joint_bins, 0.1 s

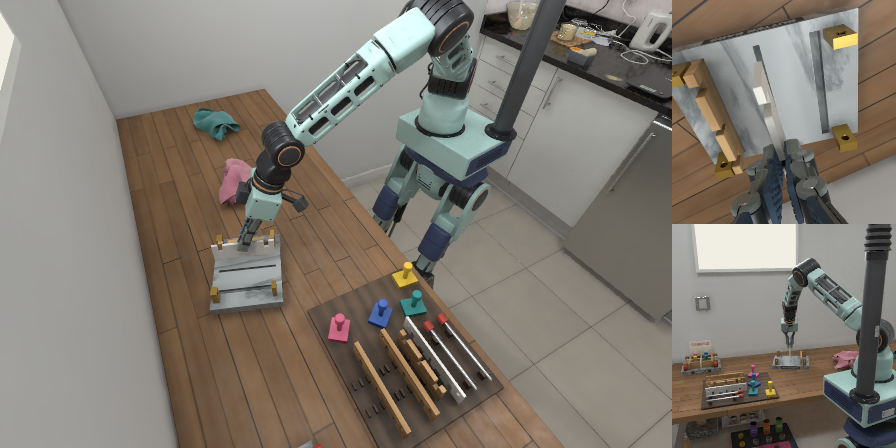R joints -29 50 -35 86 24 31 17, 694 10 134, 36 -18 -91, 44 90 0, 5. Torso joints 403. Camera 855 566 765, -42 -55 -72, -80 60 2

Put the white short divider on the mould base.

129 129 129 128 129 126 128 0 128
